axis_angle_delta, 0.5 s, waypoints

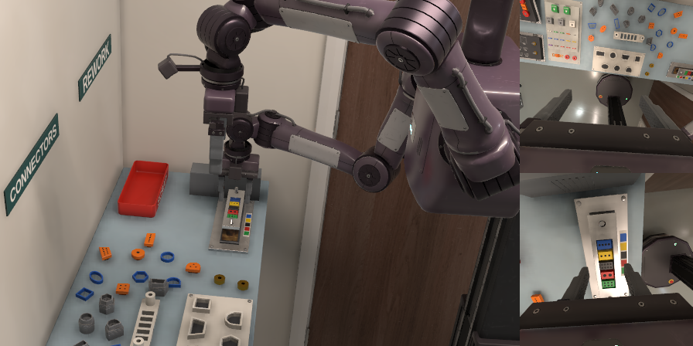R 476 -381 90, 0 0 -100, -100 6 0, 56. L 507 155 522, 0 0 -100, 0 -100 0, 110. Base. Camera 470 1276 1138, -3 -86 -51, -100 -1 7

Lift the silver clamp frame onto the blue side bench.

right position: -0.1 0.2 -2.6; rotation: -0.03 -0.06 1.00 0.1
left position: 0.0 0.0 0.0
base: 0.0 0.0 0.0
